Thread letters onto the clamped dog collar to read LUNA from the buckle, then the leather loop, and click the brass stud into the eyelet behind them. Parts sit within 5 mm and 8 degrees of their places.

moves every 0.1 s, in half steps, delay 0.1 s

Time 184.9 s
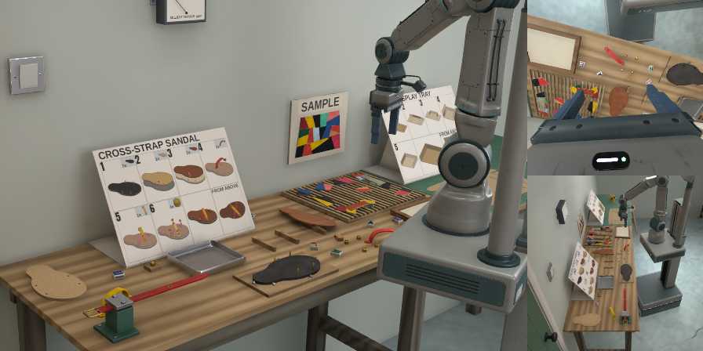C518 R585636743501600500449500414110e627532680

hold
B500500502
B500500508
B500500516
B500500526
B500500534
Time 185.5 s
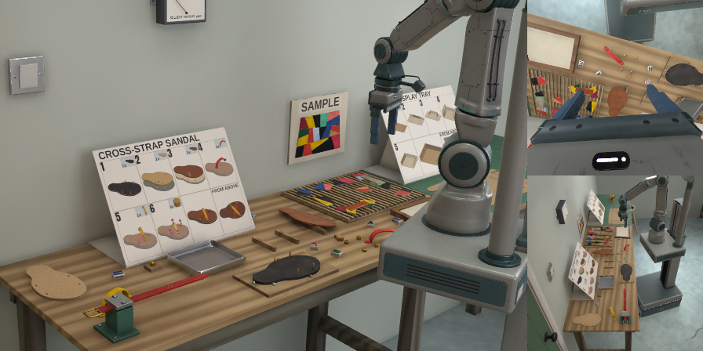C518 R583636742501600500452500412110e626532680

R499500499 B500500541
B500500548
B500500555
B500500562
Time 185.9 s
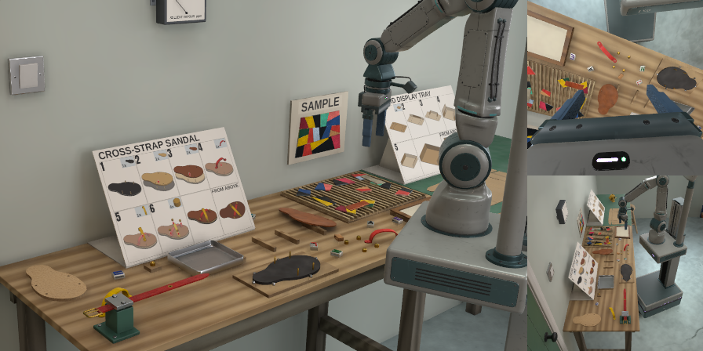C518 R575636735501600500462500407110e625532678

B500500567
B500500573
B500500578
B500500582
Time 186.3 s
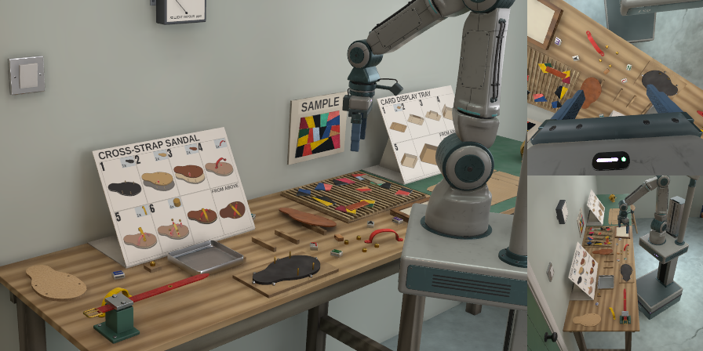C518 R563636722501600500481500402110e623532676

B500500585
B500500588
R499500498 B500500590
B500500591
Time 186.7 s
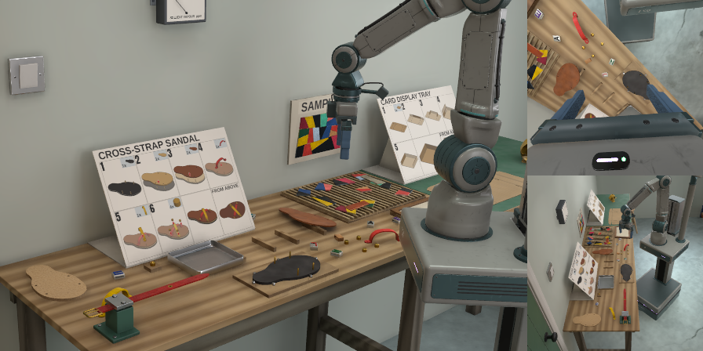C518 R552636704501600500504500400110e621532673

B500500592
B500500591
B500500590
B500500587
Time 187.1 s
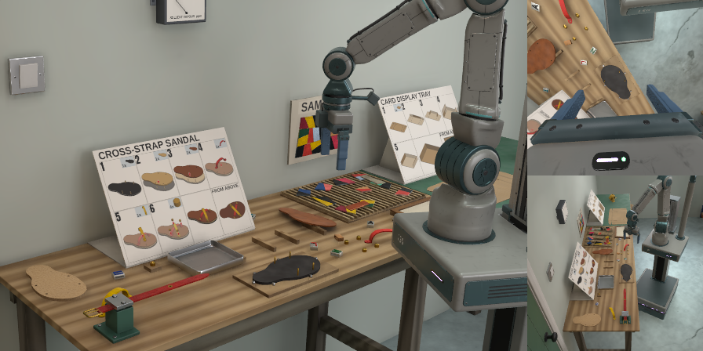C518 R546636681501600500529500404110e620532670

B500500585
B500500581
B500500577
B500500571
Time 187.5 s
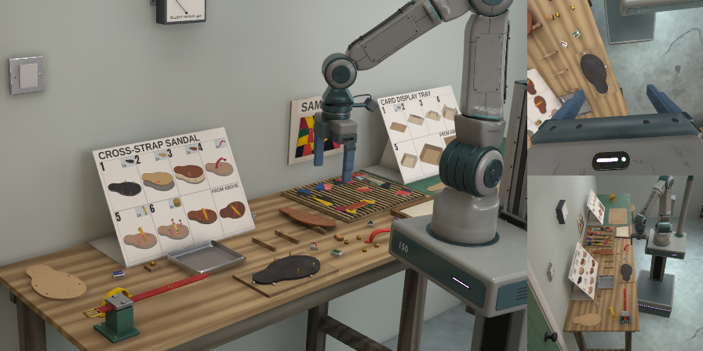C518 R545636660501600501551500414110e620532666

R499500502 B500500566
B500500559
B500500553
B500500545
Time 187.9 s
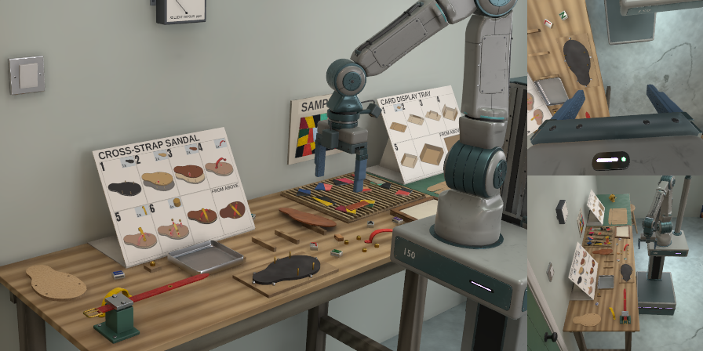C518 R548636645501600501565500424110e621532664

B500500538
B500500529
B500500521
R499500502 B500500513
